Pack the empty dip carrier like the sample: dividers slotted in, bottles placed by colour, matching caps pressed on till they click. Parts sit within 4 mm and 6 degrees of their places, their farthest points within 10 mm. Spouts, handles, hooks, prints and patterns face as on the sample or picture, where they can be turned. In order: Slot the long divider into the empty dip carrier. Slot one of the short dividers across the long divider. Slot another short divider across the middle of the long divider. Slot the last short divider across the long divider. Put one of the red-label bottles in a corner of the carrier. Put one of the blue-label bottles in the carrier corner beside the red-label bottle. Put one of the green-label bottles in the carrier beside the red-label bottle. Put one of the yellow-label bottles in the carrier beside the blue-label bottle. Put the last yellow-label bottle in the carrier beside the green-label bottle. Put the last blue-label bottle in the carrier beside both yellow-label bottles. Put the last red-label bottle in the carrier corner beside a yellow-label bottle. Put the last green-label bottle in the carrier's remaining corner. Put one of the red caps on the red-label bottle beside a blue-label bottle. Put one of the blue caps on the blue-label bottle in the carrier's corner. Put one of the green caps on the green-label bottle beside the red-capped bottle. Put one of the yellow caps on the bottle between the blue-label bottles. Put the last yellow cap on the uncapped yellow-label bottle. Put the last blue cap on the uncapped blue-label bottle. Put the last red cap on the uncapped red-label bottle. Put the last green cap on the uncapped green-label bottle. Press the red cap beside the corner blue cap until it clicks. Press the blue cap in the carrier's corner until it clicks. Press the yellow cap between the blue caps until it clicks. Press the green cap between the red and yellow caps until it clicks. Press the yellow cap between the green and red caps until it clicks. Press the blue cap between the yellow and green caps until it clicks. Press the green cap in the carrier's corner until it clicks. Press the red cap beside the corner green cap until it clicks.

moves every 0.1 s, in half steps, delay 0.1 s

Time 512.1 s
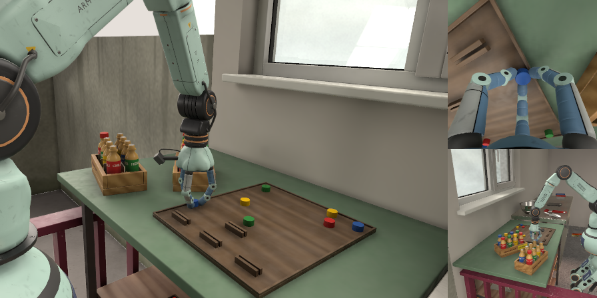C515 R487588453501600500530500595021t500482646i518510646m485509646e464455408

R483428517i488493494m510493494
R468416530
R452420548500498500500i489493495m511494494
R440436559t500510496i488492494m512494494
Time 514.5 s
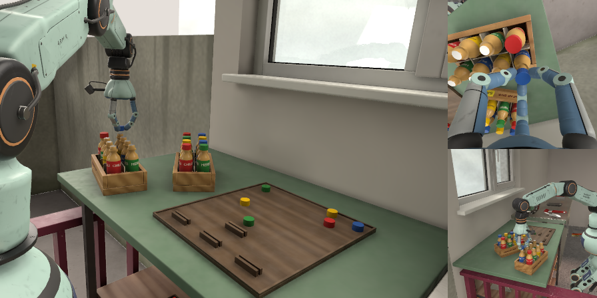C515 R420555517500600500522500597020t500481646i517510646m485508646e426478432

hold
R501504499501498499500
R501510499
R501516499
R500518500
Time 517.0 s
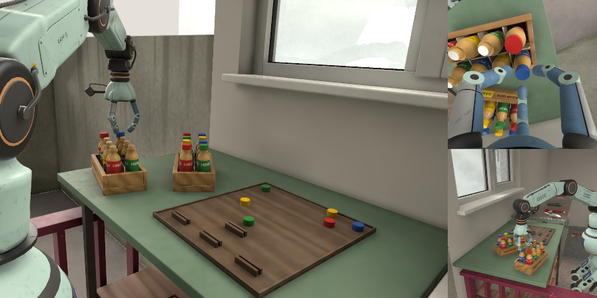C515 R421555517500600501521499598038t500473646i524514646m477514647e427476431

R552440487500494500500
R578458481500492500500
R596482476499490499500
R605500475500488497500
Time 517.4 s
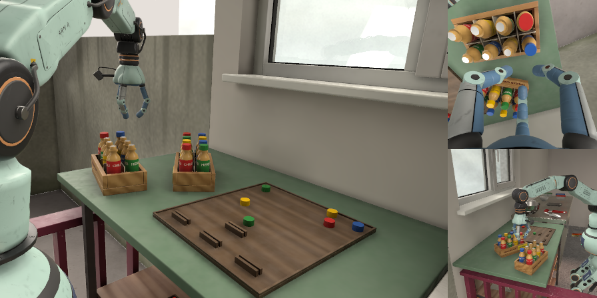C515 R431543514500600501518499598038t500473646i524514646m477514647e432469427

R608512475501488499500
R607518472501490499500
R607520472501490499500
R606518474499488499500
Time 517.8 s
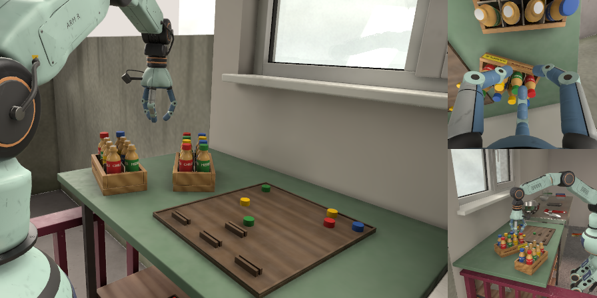C515 R454544508501600502509498600038t500473646i524514646m477514647e443464423

R605518475499488499500
R605520475501488499500
R606520474501490499500
R606518474501490499500
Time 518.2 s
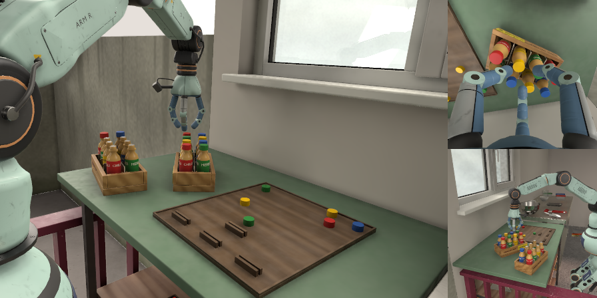C515 R477548502501600502500498600038t500473646i524514646m477514647e453464420

R605518475500488497500
R603520474500488497500
R606520474501490499500
R606520474501490499500
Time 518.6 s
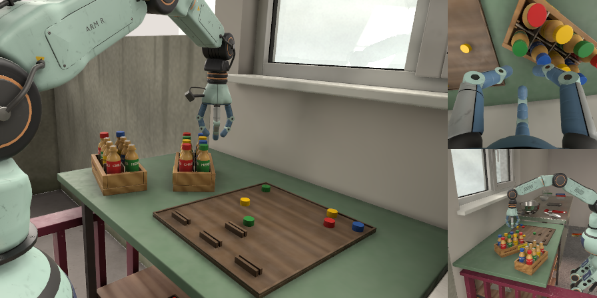C515 R500552497502600502492498600038t500473646i524514646m477514647e464468419

R605522475500488497500
R602530476500488497500
R595546477501490499500
R585562479501492499500
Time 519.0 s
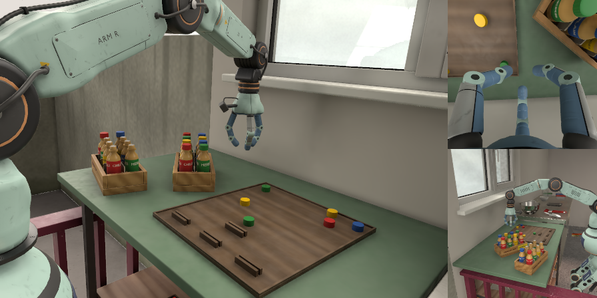C515 R523558491503600503483498599038t500473646i524514646m477514647e475478418

R564582485501494499500
R542592489501496499500
R521582495
R506560500
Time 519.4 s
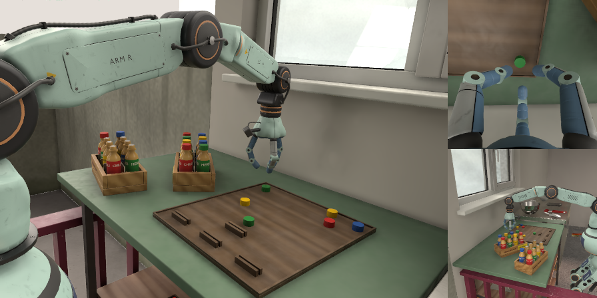C515 R537574487502600504478497598038t500473646i524514646m477514647e484493418

R500530500
R500510500
hold
hold
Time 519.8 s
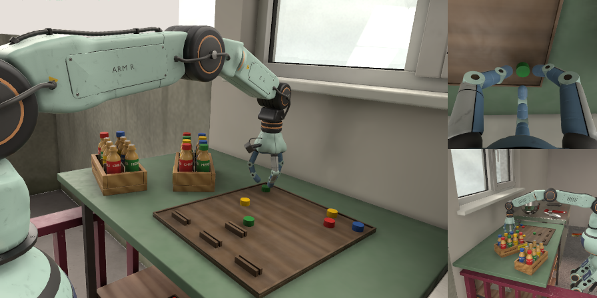C515 R538582487503600504478497598038t500473646i524514646m477514647e485497418

R499514501499500499500t500504500i496498500m504497500
R497530500
R499530501t500504500m504497500
R499520501t500504500i496498500m505497500
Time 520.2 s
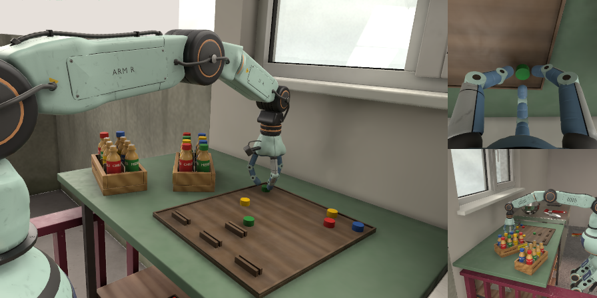C515 R538586487504600503478498598033t500476646i522512646m479512647e485499419

Rt500504500i496498500m505497500
Rt500504500i496498500
Rt500504500i496498500m505497500
Rt500501500i499500500m501499499
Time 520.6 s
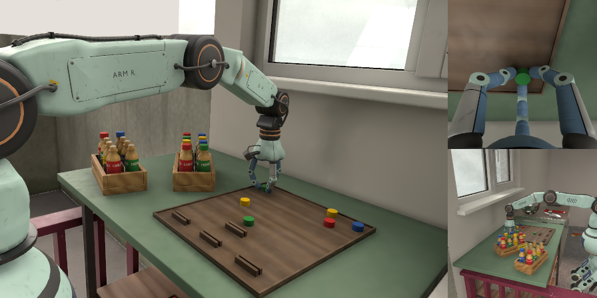C515 R538588487504600503478498598023t500480646i518511646m484509647e485501419

Rt500505498i493496497m507496496
Rt500509495i487493493m513493492
Rt500512494i484490491m517491491
R500498500m516491491
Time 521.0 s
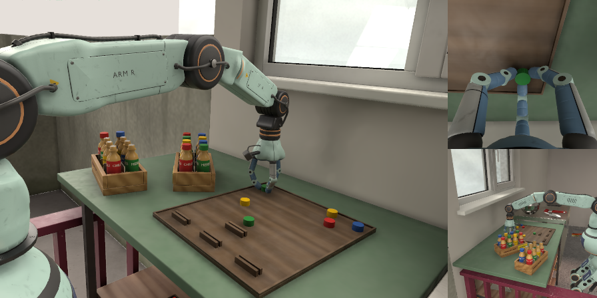C515 R538588487503600503478498598020t500482646i517510646m485508646e485501419

R500476500i485491492
R500448500m515491492
R496418502500498500500
R487400502
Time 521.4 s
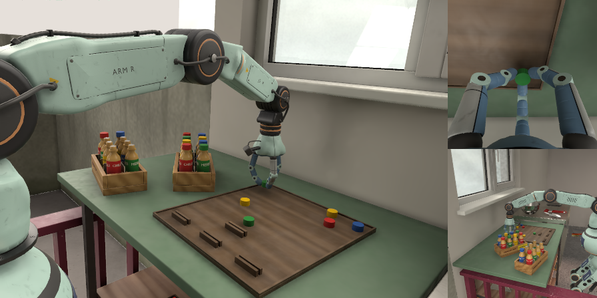C515 R538583487504600503478498598019t500482646i517509646m486508646e484497419

R465400503499494501500
R442412505499490501500
R421428507500486500500
R404448508500484500500
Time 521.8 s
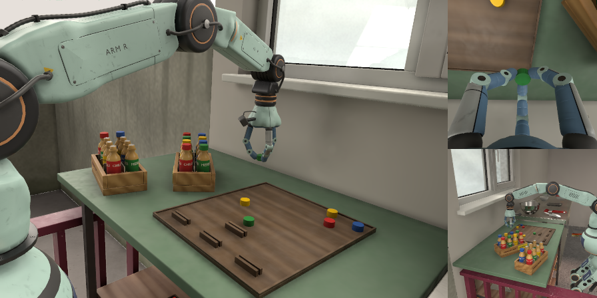C515 R531562488503600503474498596019t500482646i517509646m486508646e479482417

R393464509499484501500
R392476511499484501500
R392480511499482501500
R390480509499482501500
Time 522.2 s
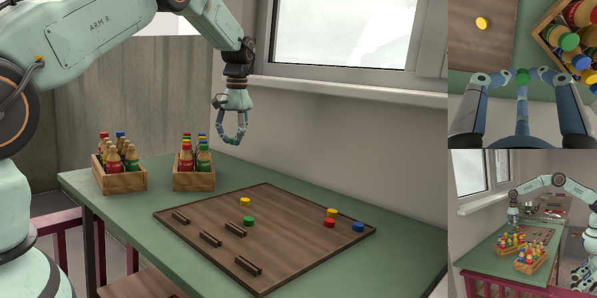C515 R505553491503600504461498592019t500482646i517509646m486508646e464463415

R392482511499482501500
R389482511499482501500
R390482509499482501500
R393482509500482500500
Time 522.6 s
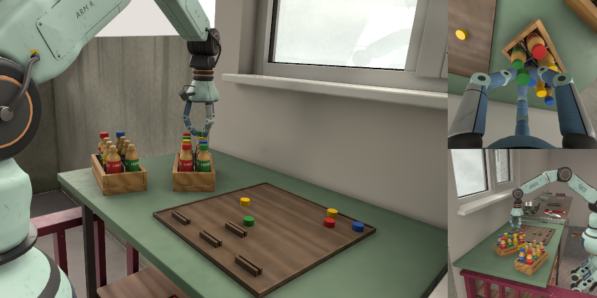C515 R484549493502600503450498587019t500482646i517509646m486508646e456457414

R390482509500482500500
R390482509499482501500
R390482512499482501500
R392482511499482501500
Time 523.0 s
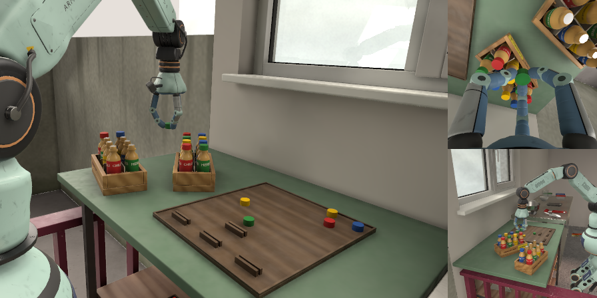C515 R460545495502600503439499579019t500482646i517509646m486508646e446452413

R389482511499482501500
R390484509501482501500
R392494511501482501500
R394506510499482501500
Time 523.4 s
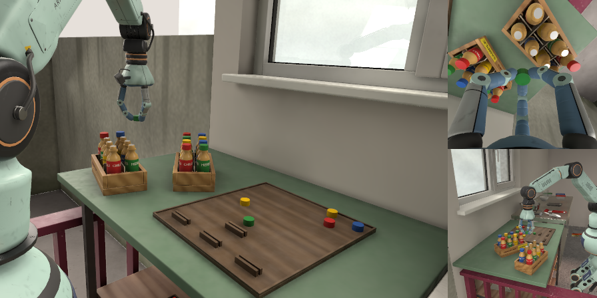C515 R436542497502600503429499570019t500482646i517509646m486508646e436451413

R411532509499486501500
R432554507500490500500
R460560502501494501500
R483552501500496503500
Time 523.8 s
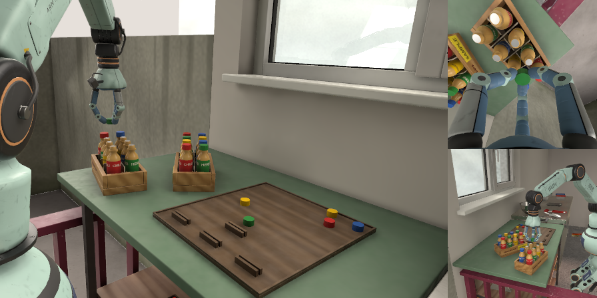C515 R417548499501600503422499562019t500482646i517509646m486508646e427455417

R497530500
R501510501
hold
hold
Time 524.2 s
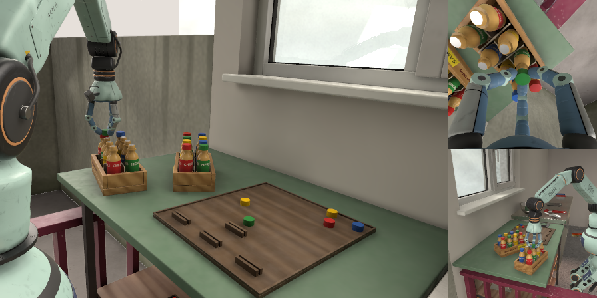C515 R415555500500600503420498561019t500482646i517509646m486508646e426457419

R501506499501500499500
R503512500503500500500
R500514500
R500516500m514491493
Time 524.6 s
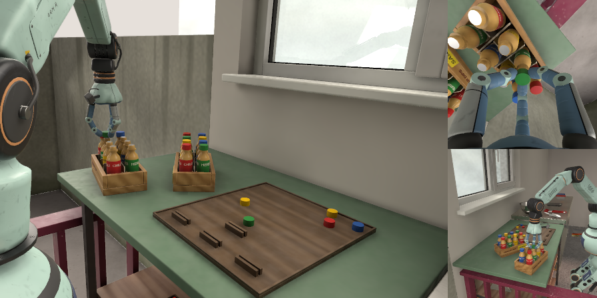C515 R415557500500600504420498561019t500482646i517509646m486508646e426457419

R500514500
R500512500
R500508500
R500506500
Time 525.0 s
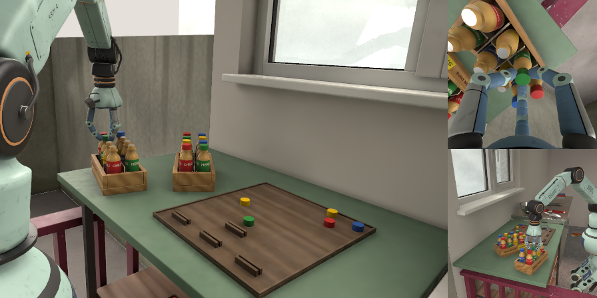C515 R415560499500600504420498560019t500482646i516510646m486508647e426458420

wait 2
R501504501t500509496i488493494m511494494
Rt500503499i496498498m504498498
R500504500t500499500i501500500m499500500
Rt500497500i503501500m497501500
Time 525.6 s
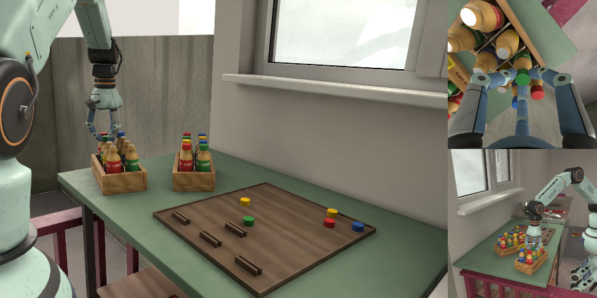C515 R415560500500600504420498560020t500482646i517510646m485508647e426459420

R500500500t500495500i504502500m496502500
R500494500t500492500i507504500m491505500
R500476500
R500458500t500496501i503502501m495503500
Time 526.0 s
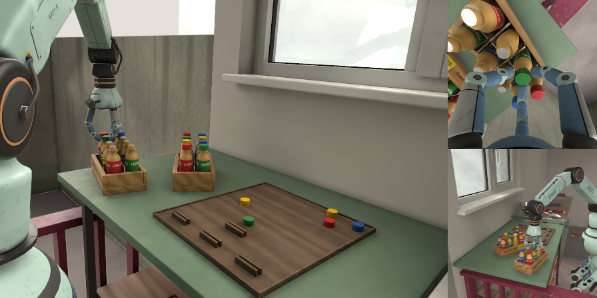C515 R415559499500600504420498561033t500475646i522512646m480511647e426458420

R510442498500504500500
R524432492500508500500
R549444482499514501500
R575464473497522500500
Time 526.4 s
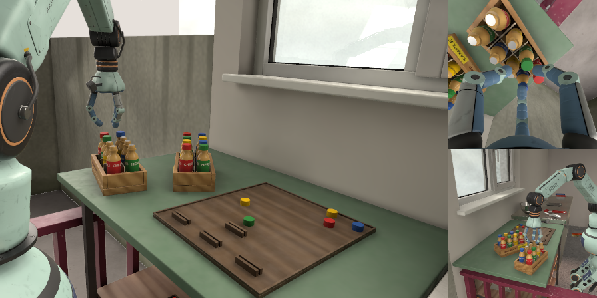C515 R419546498500600505423497564038t500473647i524514647m476513647e428453416

R593488468497528500500
R600508463499532501500
R603520463500532500500
R601524464499532499500
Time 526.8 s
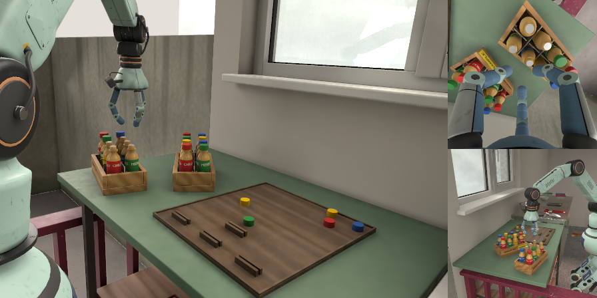C515 R439545491500600504438497579038t500473647i524514647m476513647e436447410

R600524463497530500500
R603526463499532501500
R603526463500532500500
R600526463499530499500
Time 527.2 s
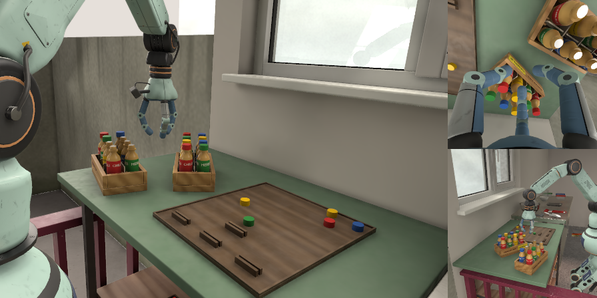C515 R461550483500600503459497591038t500473647i524514647m476513647e446446407

R599524464499530499500
R600526463499532499500
R603526463499532499500
R603526463499532499500
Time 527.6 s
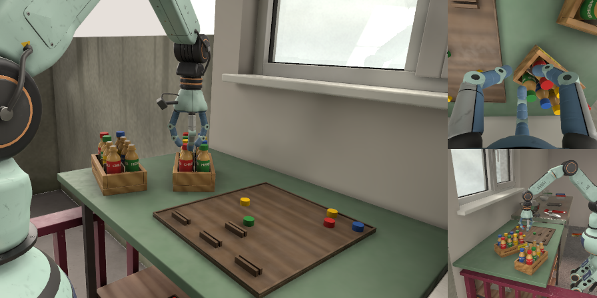C515 R483556474501600502481498598038t500473647i524514647m476513647e455447405

R601526464500532500500
R600530463500530500500
R596538465499530499500
R590548468499528499500
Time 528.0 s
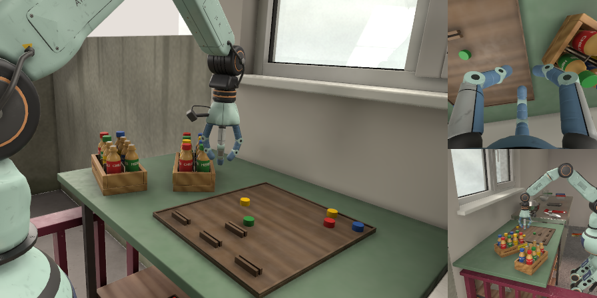C515 R505562466500600501504499600038t500473647i524514647m476513647e465451404

R578566473499524499500
R561580477499518499500
R535574488501510499500
R514556496501504499500
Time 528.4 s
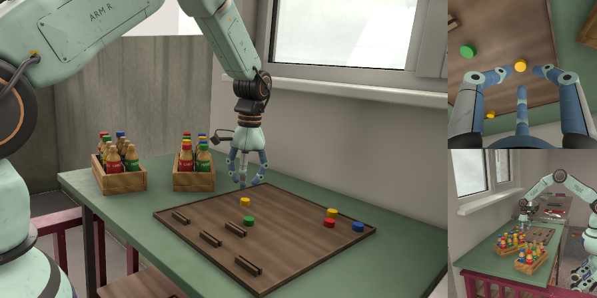C515 R520577460500600500521500598038t500473647i524514647m476513647e476461406

R503530497
R500510500
hold
hold
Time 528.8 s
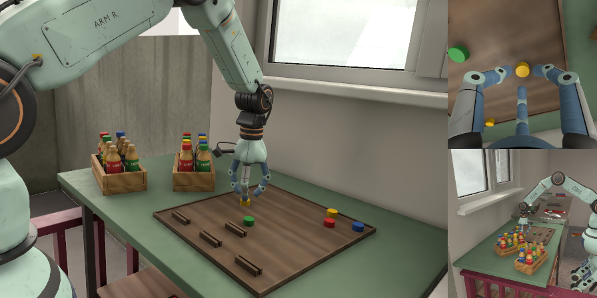C515 R521583460501600501522499598038t500473647i524514647m476513647e478466407

R499514499t500506500i495497500m505498500
R497528497
R499528499t500506500i495497500
R499518501t500506500i495497500m505498500
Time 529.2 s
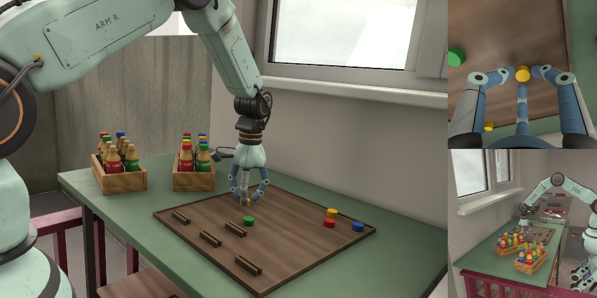C515 R521587460501600500521499598030t500478647i520512647m480512647e479467408

R500510500t500506500i495497500m504497500
R500504500t500506500i495497500m504497500
Rt500502499i498499499m501499499
Rt500506497i492495496m507496496
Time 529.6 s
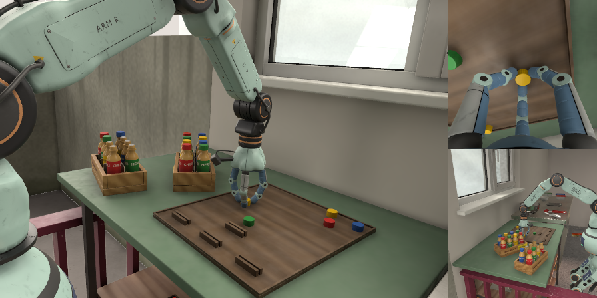C515 R521588460501600501521499598023t500482648i517510648m482510647e479468409

Rt500511494i486492492m514492492
Rt500514493i483490490m517490491
hold
R500496500t500512494
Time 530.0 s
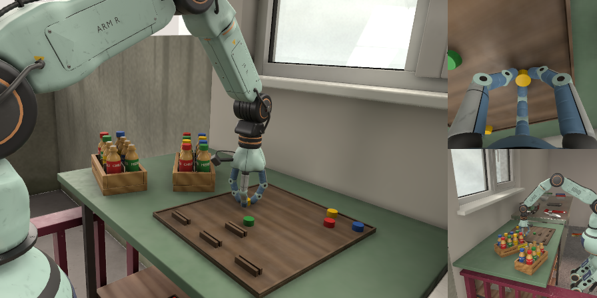C515 R521588460501600501521499598020t500483646i516509646m483509646e479469409

R500478500
R496456502
R485432508
R471416514499498501500
